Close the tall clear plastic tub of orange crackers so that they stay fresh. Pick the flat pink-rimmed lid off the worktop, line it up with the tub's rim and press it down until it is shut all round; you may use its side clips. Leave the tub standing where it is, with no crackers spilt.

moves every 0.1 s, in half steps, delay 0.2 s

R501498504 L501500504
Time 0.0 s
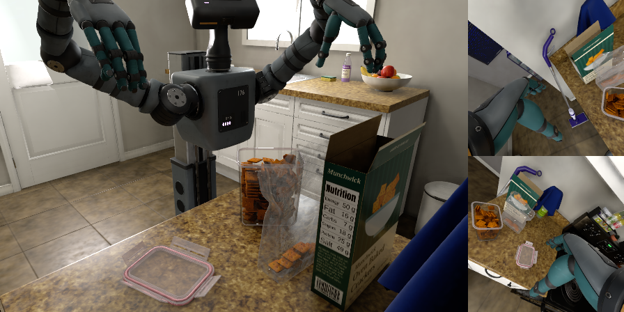C522 R454519386500600500569500428096t515488623i521606624m504606625r487607622l472604602e405514440 L558518425500600500431500572096t515512623i521394624m504394625r487393622l472396602e564503498

hold
Ri501500500r500489501l500498501
Ri502500500m501500500r500458494l502476507
Rm502500500r502436467l506446496
Rm502500500r503447447l507438468
Ri501500500r502476454l504461454
Rr501496475l502487462
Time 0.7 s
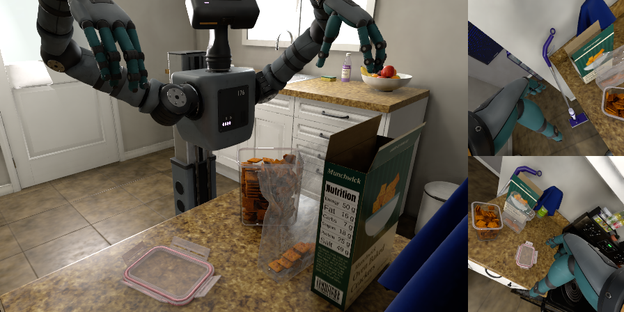C522 R454519386500600500569500428096t515488623i523605624m505606625r488565615l474579609e405513440 L558518425500600500431500572096t515512623i521394624m504394625r487393622l472396602e564503498

Rl500501484
Ri500498501r500500496l501500495
R498508502498498498500t500506501i500491501m500494500l501500497
R498524498497496496500t500511501i500486501m500488500
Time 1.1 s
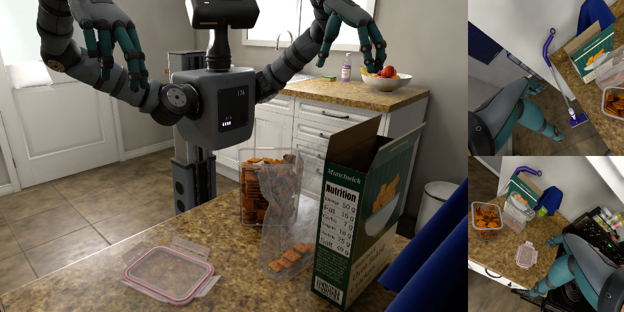C522 R454519386500600500569500428096t515488623i524605624m506606625r490540569l478539563e405513440 L558518425500600500431500572096t515512623i521394624m504394625r487393622l472396602e564503498

R497548492495494493500t500511501i500488500m500488500l500500499
R496572487492492489500t500512500i500490499m500488500e467570497
R495586483490488488500t500513500i500489500m500488500e465572512
R497592482488486488500t500513500i500488500m500488500e469568521
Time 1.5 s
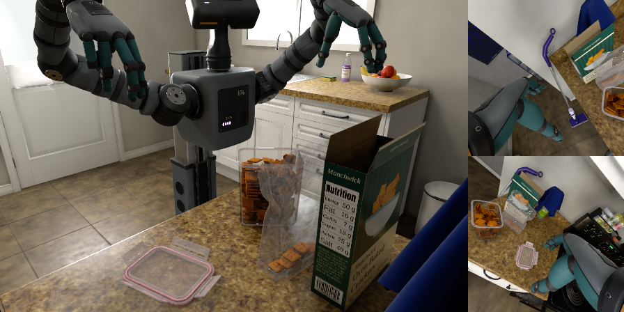C522 R454525384503600498571496430081t515497624i524592626m506596625r490540566l479539560e401520438 L558518425500600500431500572096t515512623i521394624m504394625r487393622l472396602e564503498

R499594484488486486500t500513500i500487500m500488500
R495600483489488486500t500512500i500488500m500488500
R495604481489488486500t500510500i500488500m500488500
R494604479489486486500t500509500i500489500m500488500
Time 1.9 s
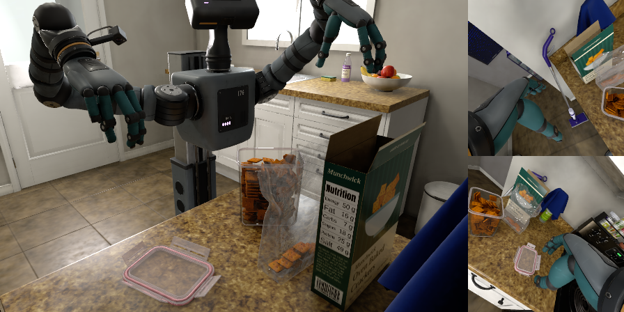C522 R453545379514599490577483438053t515512624i523578625m506582625r490540566l478539560e394536443 L558518425500600500431500572096t515512623i521394624m504394625r487393622l472396602e564503498

R495602481489486486500t500509500i500495500m500489500
R495598481489488486500t500509500i500496500m500495500
R495582485490490488500t500503500m500497500
R496558490493492493500t500501500i500499500
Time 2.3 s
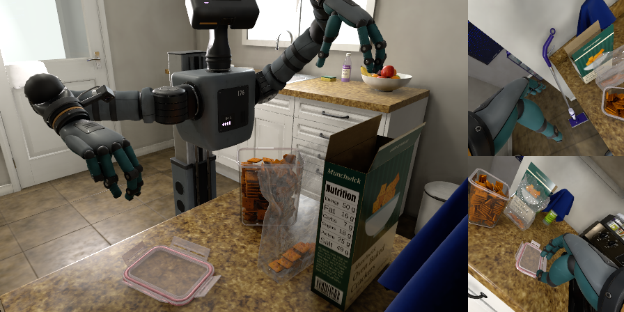C522 R453567374527595484580469448027t515524624i524565625m506567626r490540566l478539560e392546449 L558518425500600500431500572096t515512623i521394624m504394625r487393622l472396602e564503498

R497532496495496497500t500505498i500496499m500495498l500500499
R498512500498498498500t500501500i500499500m500499500l501500500
Rt500504499i500498499m500498499
Rt501509498i499496499m500496499r500500498l501500498
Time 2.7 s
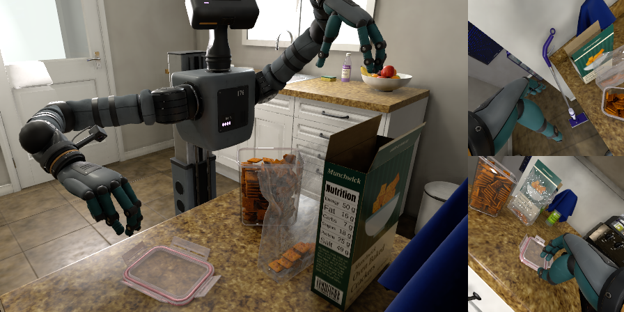C522 R452581371534592481580461455020t515529624i524563625m506564625r490540566l478539560e392553449 L558518425500600500431500572096t515512623i521394624m504394625r487393622l472396602e564503498

Rt500500501i500502500m500501500r500500501l500500501
Rr500500501l500500501
Rl500500501
R501498506
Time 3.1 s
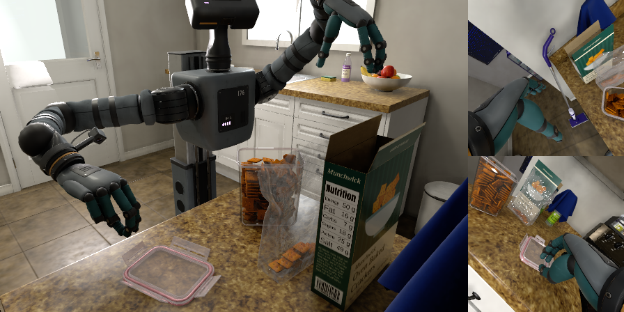C522 R452581371534592481580461455009t516535623i523560624m506560624r490540565l479539559e392553449 L558518425500600500431500572096t515512623i521394624m504394625r487393622l472396602e564503498

Rt500499500
hold
hold
R502506502
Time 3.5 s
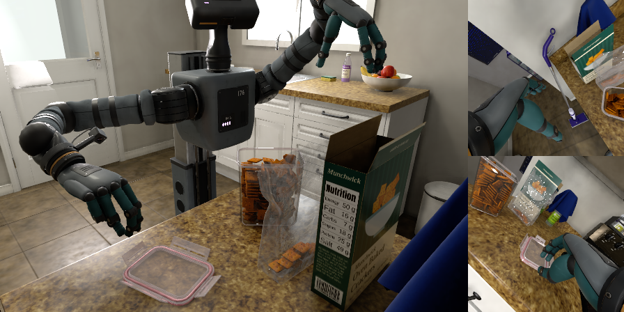C522 R452581371534592481580461455018t515530625i524564625m506563625r490540566l479539560e392553450 L558518425500600500431500572096t515512623i521394624m504394625r487393622l472396602e564503498

R504516501
R506524501
R508530499
R508528499
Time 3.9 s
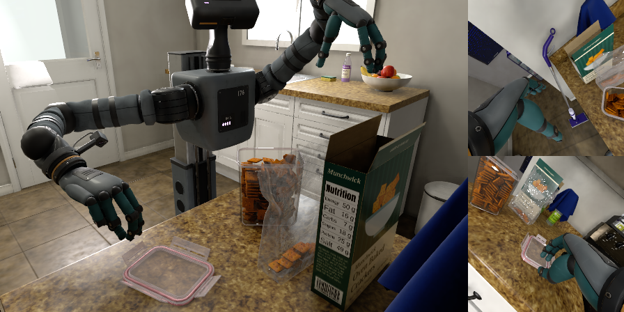C522 R453584371534592481580461455018t515530625i524564625m506563625r490540566l479539560e392553449 L558518425500600500431500572096t515512623i521394624m504394625r487393622l472396602e564503498

R508522499
R506514501
R504508501
R502504502
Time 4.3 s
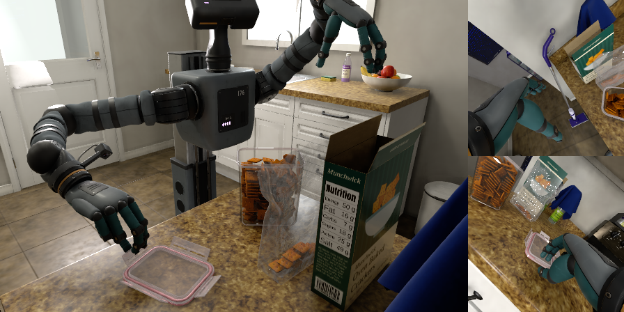C522 R455590370534592481580461455018t515530625i524564625m506563625r490540566l479539560e392554448 L558518425500600500431500572096t515512623i521394624m504394625r487393622l472396602e564503498

hold
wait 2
Rt500506500i500496501m500496501
hold
Rt500506500i500495500m500495500
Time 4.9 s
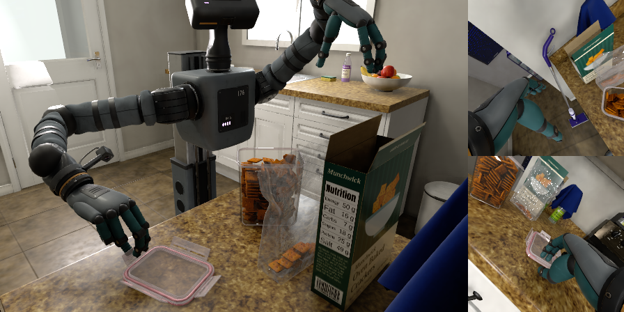C522 R455591370534592481580461455018t515530625i524564625m506563625r490540566l479539560e392555448 L558518425500600500431500572096t515512623i521394624m504394625r487393622l472396602e564503498

Rt500505500i500493500m500494500
Rt500505500i500493500m500494500
Rt500505500i500494500m500495500
Rt500502499i500497499m500499499
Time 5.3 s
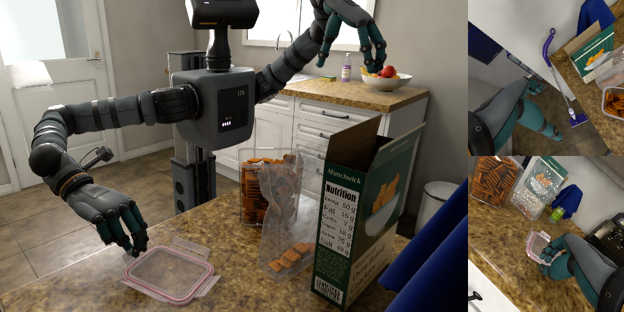C522 R455591370534592481580461455006t515537625i524559626m506558625r490540566l479539560e392555448 L558518425500600500431500572096t515512623i521394624m504394625r487393622l472396602e564503498

Rt501510496i499495497m500496497r500500498l500500499
Rt502517493i498492496m500493496r500500497l500500497
Rt502521491i497490495m499491495l501500497
Rt502516494i498492497m499492496r500500497
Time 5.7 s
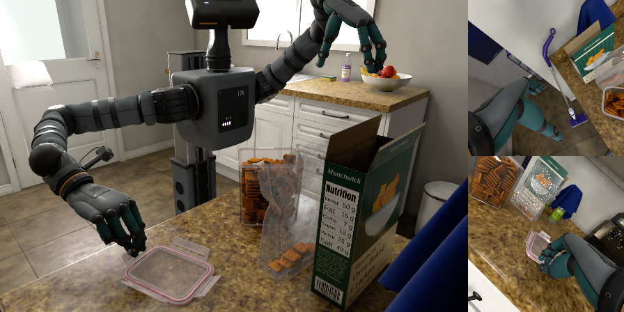C522 R455590370534592481580461455002t515538625i524555626m506556626r490540566l479539560e392555448 L558518425500600500431500572096t515512623i521394624m504394625r487393622l472396602e564503498

Ri498491496r500500497l501501497
Rt503515494i498490496m500492496
Rr500500497
Rm500491496r500501497l500500498
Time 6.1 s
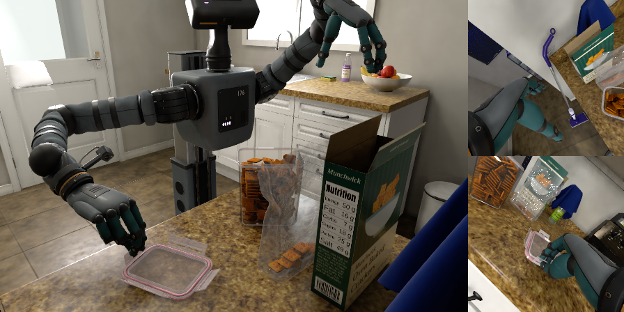C522 R455590370534592481580461455000t515542623i523554625m506554625r490540563l479539557e392555448 L558518425500600500431500572096t515512623i521394624m504394625r487393622l472396602e564503498

hold
Ri498491497r500501497l500500498 Li501500500r500508501l500501501
Li502500500m501500500r500538496l502520507
Lm502500500r502563471l505552499
Rm499490495r500501499l500501499 Li502500500r502555450l507563472
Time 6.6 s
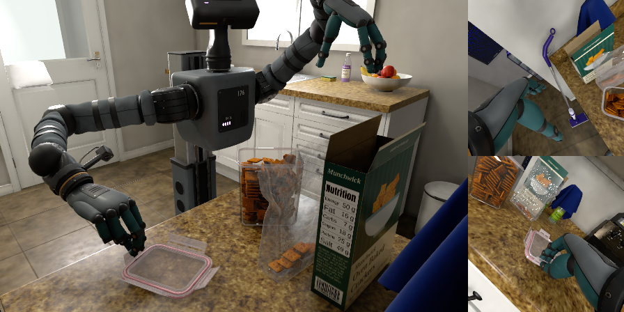C522 R455590370534592481580461455000t515542623i523554625m507555625r490541558l479540553e392555448 L558518425500600500431500572096t515512623i521394624m504394625r487395622l472396602e564503497

Lr502529451l505543452
Lr501506471
Rt502515494r499501499l500501499 Ll500500481
Lr501499497
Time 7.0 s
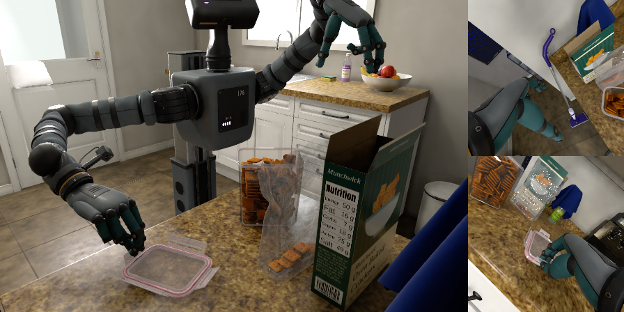C522 R455590370534592481580461455000t515542623i523554625m507555625r490541557l478541552e392555448 L558518425500600500431500572096t515512623i523395624m506394625r489459585l478456591e564503497

Lt499508497i498488495m498490499r500499499
hold
Lm498491498
hold
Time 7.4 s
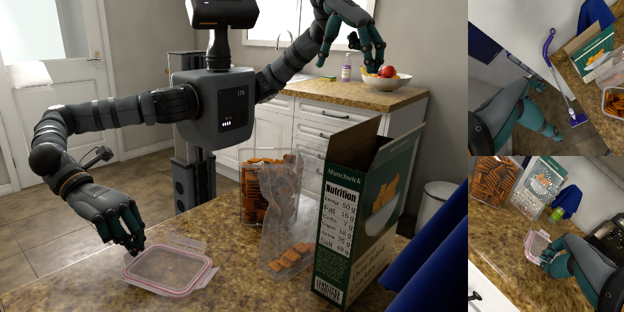C522 R455590370534592481580461455000t515542623i523554625m507555625r490542556l478542551e392555448 L558518425500600500431500572096t515513623i524392624m506392625r490460567l478461561e564503498

hold
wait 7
L499498506
hold
hold
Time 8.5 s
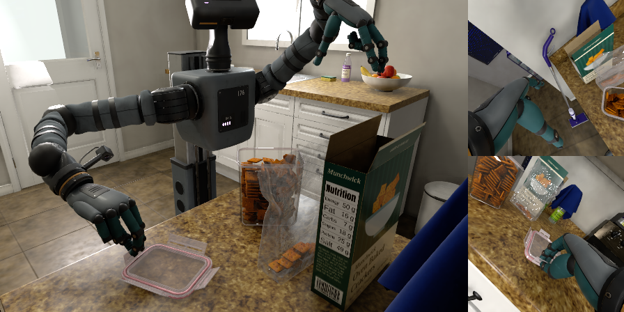C522 R455590370534592481580461455000t515542623i523554625m507555625r490542556l478542551e392555448 L558518425500600500431500572096t514520620i522384620m504383623r490459567l478461561e564503498

hold
R501496504
R501490504
R501482504502502500500
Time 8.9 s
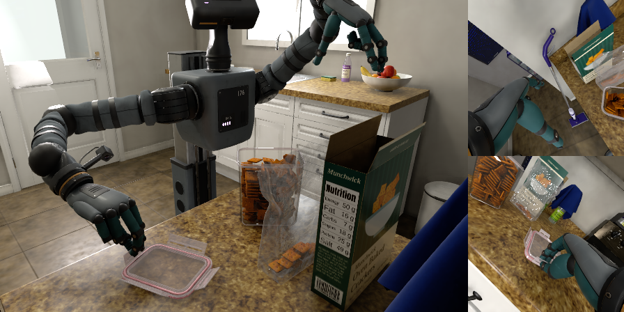C522 R455590370534592481580461455000t515542623i523554625m507555625r490542556l478542551e392555448 L558518425500600500431500572096t514520620i522384620m504383623r490459567l478461561e564503498

R501474504506504499500
R499472506512506500500
R499472508516510501500
R500474510522514500500
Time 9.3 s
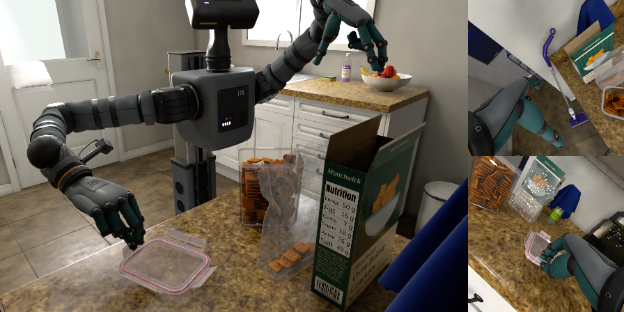C522 R455586370534593483579462452000t515542623i523554625m507554625r490542556l478542551e392553448 L558518425500600500431500572096t514520620i522384620m504383623r490459567l478461561e564503498

R498478512526516500500
R496482513530518499500
R498482512531520501500 L498500502
R498482512531520501500 L494502501498502500500
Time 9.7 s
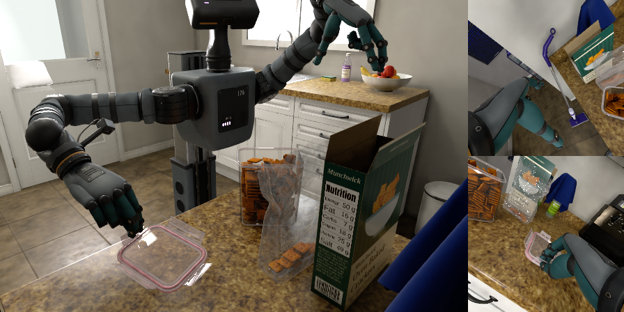C522 R455582372533594495575471440000t515542623i523554625m507554625r490542556l478542551e392548447 L558518425500600500431500572096t514520620i522384620m504383623r490459567l478461561e564503498

R498482514531518501500 L488504500496504503500
R496482513531518501500 L483504497497506505500
R496482513530518499500e506492485 L479504493495508505500
R496484513530518499500i499491496m498490494r500501500 L474506492495508505500
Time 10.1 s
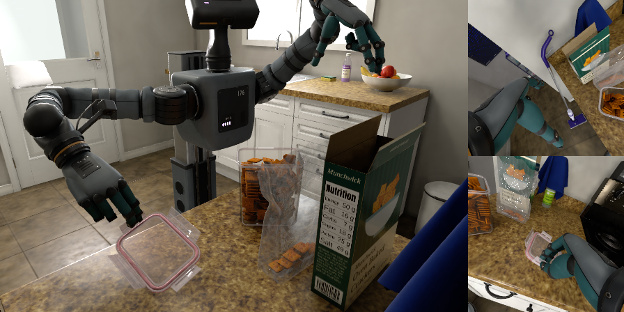C522 R454578375533593515563490423000t515542623i523554625m507554625r490542556l478542551e393542445 L556519425499600499432500574096t514520620i522384620m504383623r490459567l478461561e564503498

R496484515531520501500 L474508490495510505500
R496484515531520501500 L474508490493510505500
R498484512531518501500i498493497m500491496 L474506490493510505500
R498484514533518501500 L474506492493510507500
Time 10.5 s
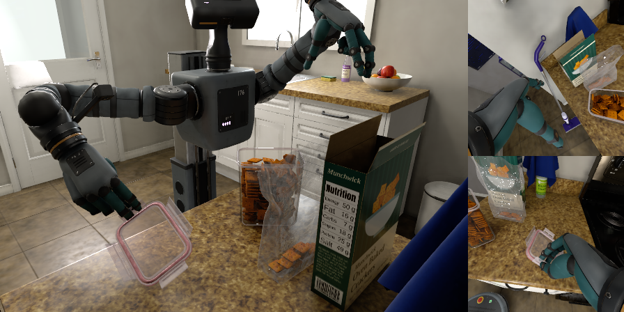C522 R453574379537588531551509414000t515541624i524553625m505554624r490543556l478542551e394540443 L550520422495600495438500578096t514520620i522384620m504383623r490459567l478461561e565504497

R496484515533518501500 L472508490493510507500
R496484515531518501500 L474508490495508505500
R496484515531518501500 L474506490495508505500
R496486515530518499500 L472506490493510505500
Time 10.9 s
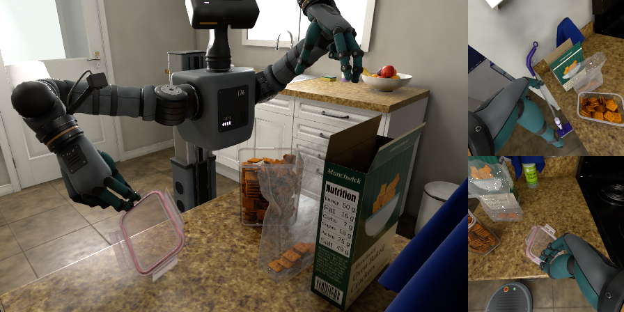C522 R453571381542578546539530413000t515541624i523553625m506554625r490543556l478542551e395537441 L544522419490599491443502582096t514520620i522384620m504383623r490459567l478461561e566506496

R496486515530518499500 L472508490493510505500
R496484515532518499500 L474508490495510507500
R498484514532516497500 L474506490495510507500
R500482512529514493500 L474506490493510505500
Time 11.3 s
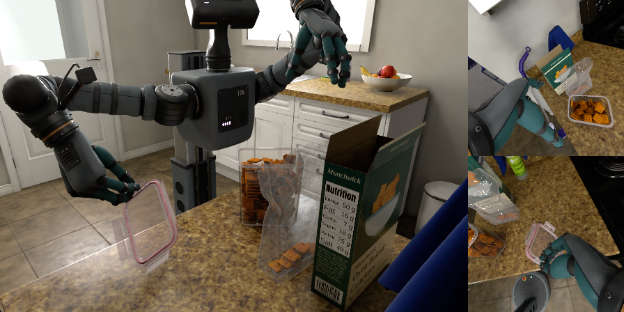C522 R452567384550566556527550418000t515541624i523553625m506554625r490543556l478542551e396535439 L538524416485598488449503586096t514520620i522384620m504383623r490459567l478461561e566508494

R502480510531514489500 L474508490493508505500
R506480509530512485500 L472508490493508505500e496504490
R508480509529510481500 L472508490495510505500e497504492
R507478507527510479500 L474506492495510507500
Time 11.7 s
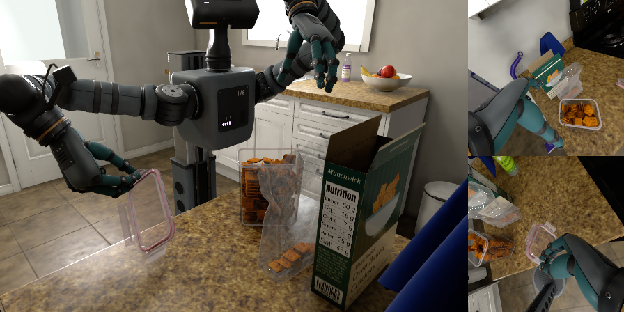C522 R453562387561548564522567429000t515541624i523553625m506554625r490543556l478542551e397534437 L532525412480597484455505589096t514520620i522384620m504383623r490459567l478461561e567510492

R509476507527510479500 L476508492493510507500
R510476509529510481500 L474508490493510505500
R510478509529510479500 L474506490493510505500
R508478509527510479500e499512496 L472506490495510505500
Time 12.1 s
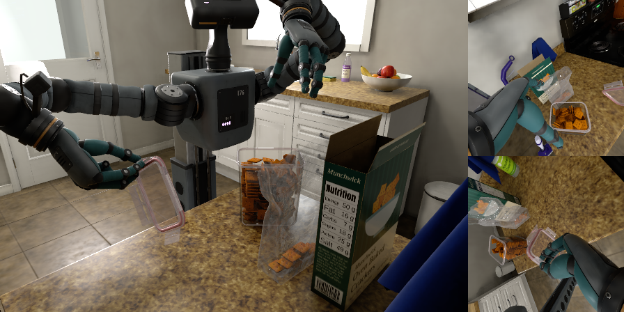C522 R455557388571523566528577442000t515541624i523554625m506553625r490543556l478542551e398535435 L526527410474595482462507592096t514520620i522384620m504383623r490459567l478461561e567512490

R510478511527510479500e496522501 L472508490495508505500
R510478511527510479500e496524499 L474508490493508507500
R510478511527510481500e495522505 L476508490493510507500
R512478510529510481500e494534503 L474508490493510505500
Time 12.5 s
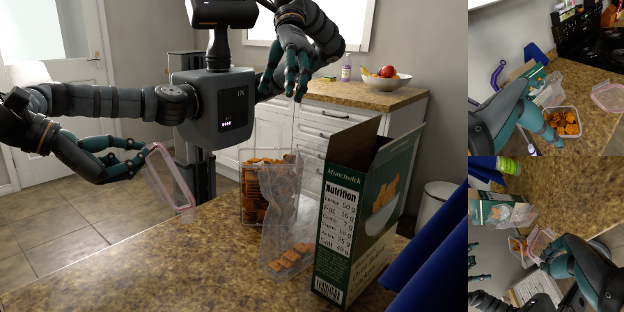C522 R457552389578501563536582455000t515541624i523554625m506553625r490543556l478542551e397538436 L520529407470593480468509594096t514520620i522384620m504383623r490459567l478461561e566514488

R510476511529510479500e493550505 L472508490493510505500
R510476511527510479500e495556507 L472506490495510505500e494508491
R510478511527512481500e496558511 L474506490495508505500e493512485
R512478512527510481500e498560512 L474508490493508505500e495518483
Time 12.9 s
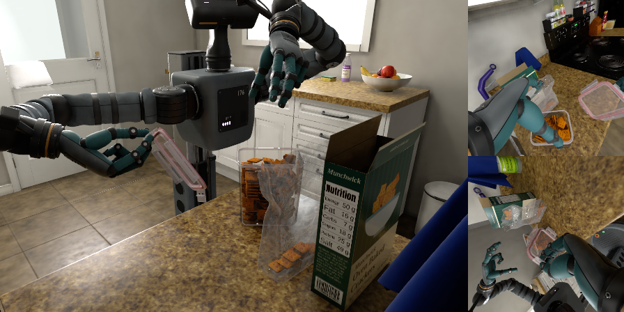C522 R460546390580475554546584470000t515541624i523554625m506553625r490543556l478542551e395546437 L514530404464591478474513596096t514520620i522384620m504383623r490459567l478461561e566517485

R512476512527510479500e502558512 L474508490493510507500e495518483
R512476512529510479500e504556513 L476508490495510507500
R510476512527510479500e505552517 L476506490495510505500
R508480511523508482500e506544513 L476506492495508505500
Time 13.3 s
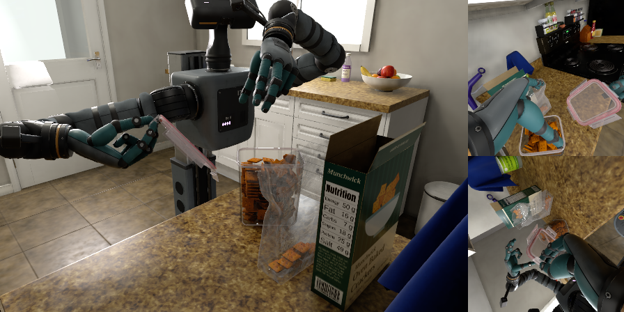C522 R462540391579453540557581483000t515541624i523554625m506553625r490543556l478542551e395558441 L508532401459588477481516597096t514520620i522384620m504383623r490459567l478461561e566520482

R508484509520506487500e506534511 L481504495495506505500
R505488507515506491500e506526509 L487502496496504503500
R503492508507504495500 L492502499496502501500
L496502503498502500500
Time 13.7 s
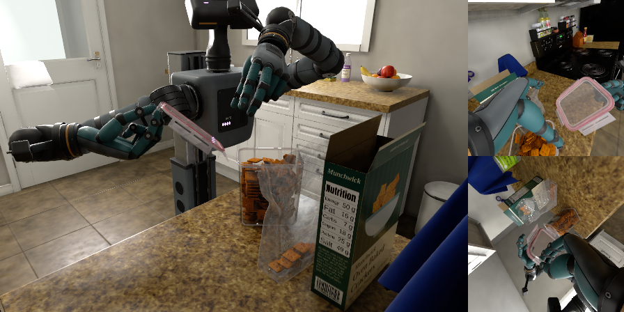C522 R464535392573435524567574495000t515541624i523554625m506553625r490543556l478542551e396568444 L502534398454586477486519597096t514520620i522384620m504383623r490459567l478461561e564523480

R501498504
R500498502500500500500
hold
L498500502
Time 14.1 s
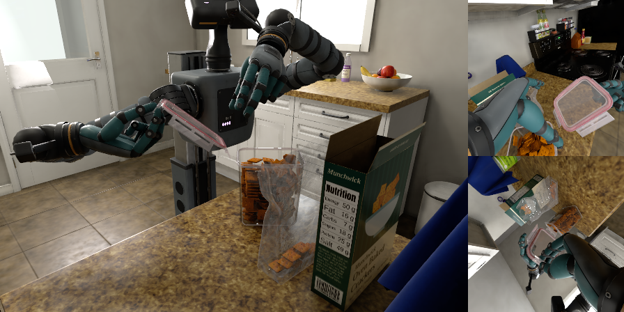C522 R464534392572434521568573496000t515541624i523554625m506553625r490543556l478542551e396570446 L501534398453585477488520597096t514520620i522384620m504383623r490459567l478461561e564523479

L496506503501500504500
L492516501501500506500
L488530498502500510500
Rt501517493i499494498 L481542497503500516500
L477546496505500515500
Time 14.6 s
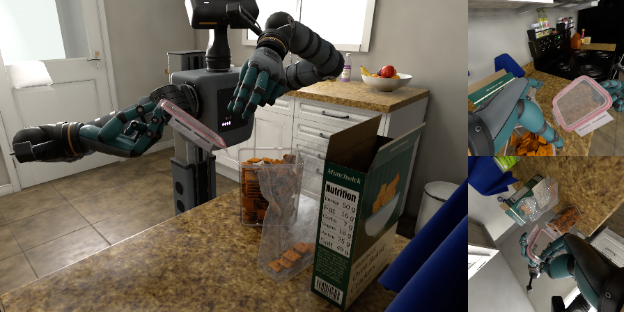C522 R464534392572434521568573496000t515541624i523554625m506553625r490543556l478542551e396570446 L501536397451584477487519597096t514520620i522384620m504383623r490459567l478461561e564525479

L479542495502500514500
L481532497502500510500e497514492
L486522500e495498497
L490512502e493492497
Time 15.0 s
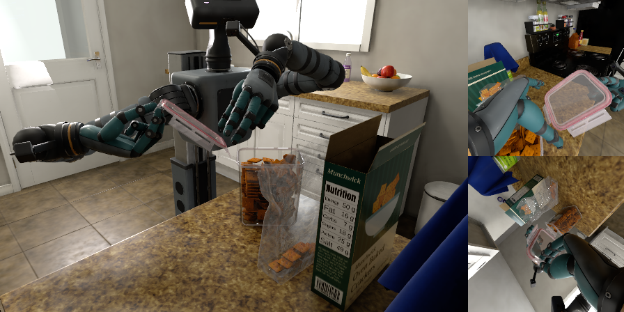C522 R464534392572434521568573496000t515541624i524554625m506553625r490543556l478542551e396570446 L496545396442579479485515598096t514520620i522384620m504383623r490459567l478461561e565532476

L494508501e494492499
hold
hold
hold
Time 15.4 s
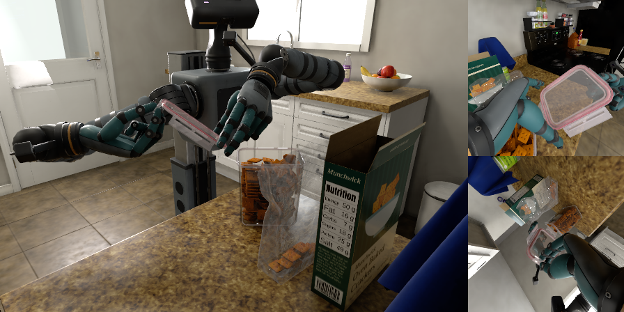C522 R464534392572434521568573496000t515541624i524554625m506553625r490543556l478542551e396570446 L493549395441578480485514598096t514520620i522384620m504383623r490459567l478461561e564531476

hold
Lt501489504i502512505m503513502l501500498
Lt501484505i502518506m503519502
Lt501491503i501511504m502510501r500500499
Lt500489503i500504501m500506501r500500498l500499498
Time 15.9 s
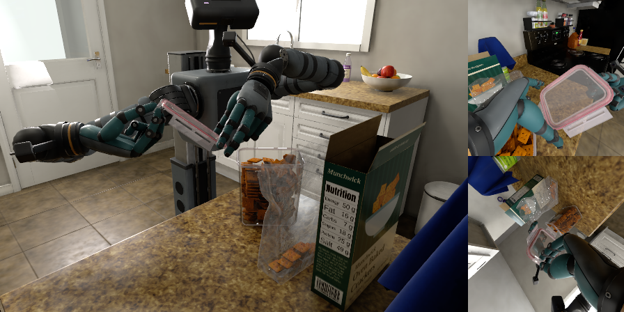C522 R464534392572434521568573496000t515541624i524554625m506553625r490543556l478542551e396570445 L493549395441578480485514598096t514519621i522387621m504385624r490459567l478461561e564531476

L499500504t500479505i500505502m500506501r500500497l500500497
Lt500472505i500508502m500510501r500500497
Lt501475505i500509503r500500497l501500497
Lt501475504i500514503m500513500r500500497
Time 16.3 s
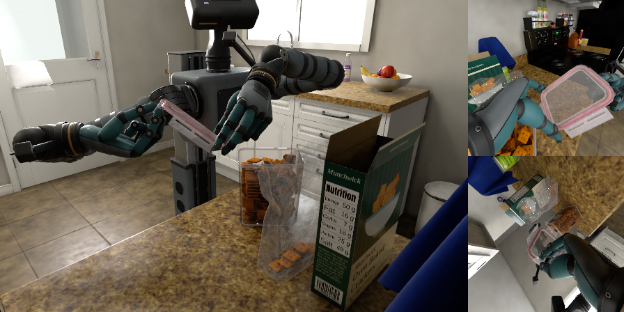C522 R464534392572434521568573496000t515541624i524554625m506553625r490543556l478542551e396570445 L493549395441578480485514598096t515512623i523398625m506398625r490459565l479461559e564531477

Li499515503m499514500r500500497l501499498
Lr500500497l500499498
Li500512503l500500498
Rt500513495i499496498m499494496 Lt500473504m500510500r500499497l500500498
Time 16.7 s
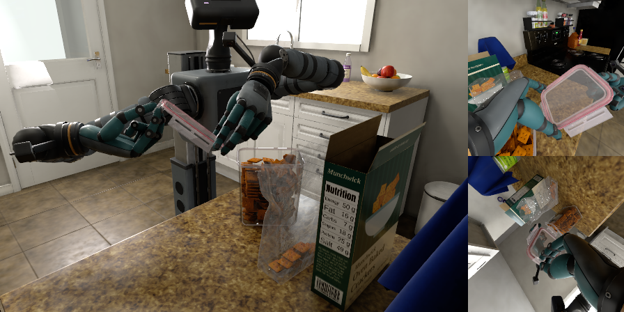C522 R464534392572434521568573496000t515541624i524554625m506553625r490543556l478542551e396570445 L493549395441578480485514598096t515510624i523398625m506399626r490460561l479461555e564531476

Rt500504499i500498500m500498499
Rt500499500i500501500m500501500e506510497
Rt500499500i500501500m500501500 Lr500499498l500499499
Rt500498500i500502500m500502500
Rt500498500i500503500m500503500
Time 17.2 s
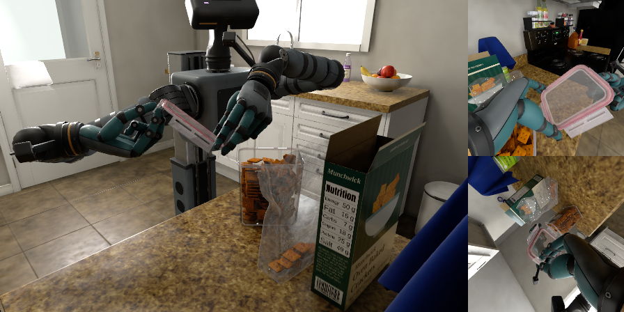C522 R464534392572434521568573496000t515540624i524554626m506554625r490543556l478542551e397571445 L493549395441578480485514598096t515510624i523398626m506400625r490459558l479460552e564531476

Rt500494500i500506500m500506500r500499501l500499501
Rt500494500i500507500m500506501r500500503 Li499511502r499499499l500499499
Ri500507500r500498506l501498505
Ri500504500r500499504l501499503
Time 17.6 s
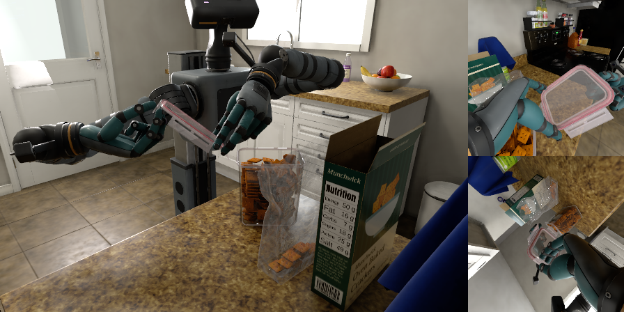C522 R464534392572434521568573496005t515537624i524558625m506557625r490543556l478542551e397572445 L493549395441578480485514598096t515510624i524398626m506400625r490458556l478459552e564531476

Rt500499500i499500500m500502500r500498506l501499506
R499498504t500499500i500498500r500499505
R499496504r500499503l500499504e505510495
R496494503r500500502l500500502e507514493
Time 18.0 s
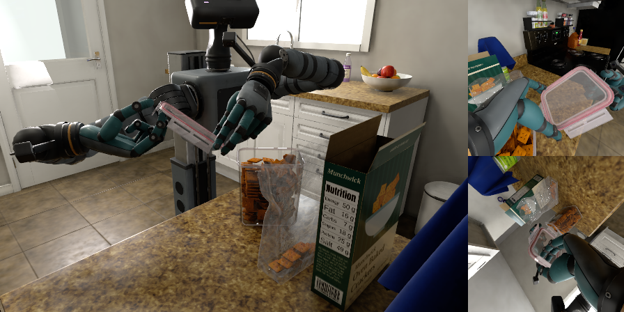C522 R464534392572434521568573496015t515532624i524564625m506561625r490541562l478540555e397572445 L493549395441578480485514598096t514510624i523399626m506400625r489457556l478458551e564531476

R492492503e507510493
R490490504e505506493
R488488504e505508493
R486488502i499496499m500499500e507508491
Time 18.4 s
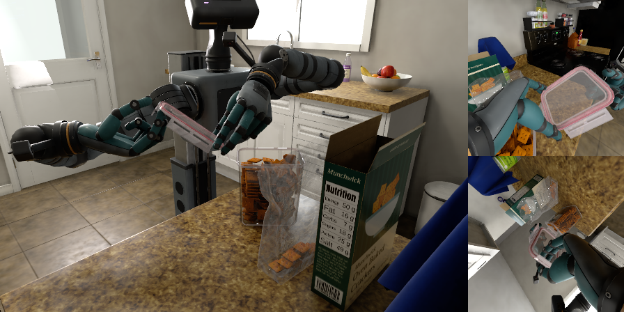C522 R463534392572434521568573496016t515532624i524564626m506563625r490540566l478539559e398574444 L493549395441578480485514598096t514510624i523399626m506400625r489457556l478458551e564531476

R486488500e507506491 L505500503500498500500
R482490501i499492498m500496499e507506491
R478494500500502498500i499490497e507510495 Lt497474504i499510502
R475506496m500495498e509514494 L507502503500500498500
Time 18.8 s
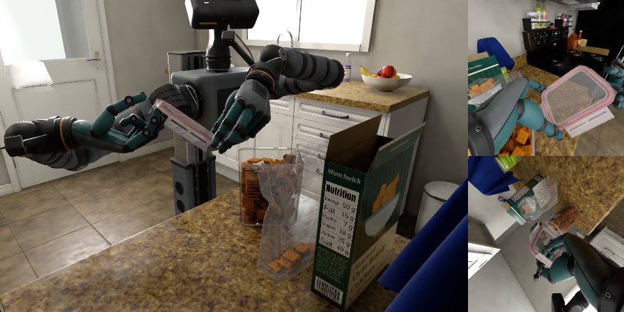C522 R461532392572434521568573496019t515532624i524568627m506565626r490540566l478539559e399575443 L492548395441578480485514598096t517510624i524399626m507400625r489457556l478458551e564530476

R473514494500502500500i500501500m500499499e511516492 L507498505501502496500
R475514494i500503501m500501500e509512492 L519494507502502489500
R481512495498502500500 L532492511503502481500t502474504i499509502m500511501
R492506499 L545492515504504473500
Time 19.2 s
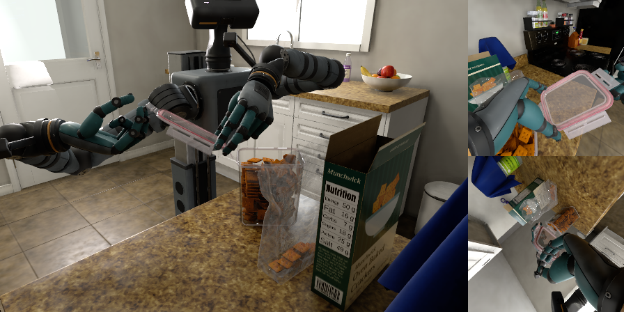C522 R456533391572434520568573495013t515531624i523559624m506561624r490540566l478539559e401578442 L494549395442579480485514598096t513511623i524399626m506400625r489457556l478458551e565530477

L556490517505504467500
L560490516506504464500
L561494516507506466500
L568498517509506468500
